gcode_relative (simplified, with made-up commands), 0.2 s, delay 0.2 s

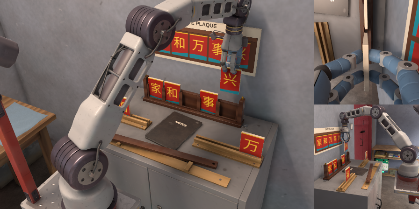R 899 -221 254, 0 0 -100, 100 0 0, 1, tips 18 -9 145, 18 8 146, -18 8 145, -18 -9 145. Base. Camera -154 -545 837, 70 44 -56, 50 -86 -6

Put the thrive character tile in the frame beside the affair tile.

G91 G1 X-0.4 Y-1.6 Z-10.6 A0.3 B-0.3 C0.0 S0.0
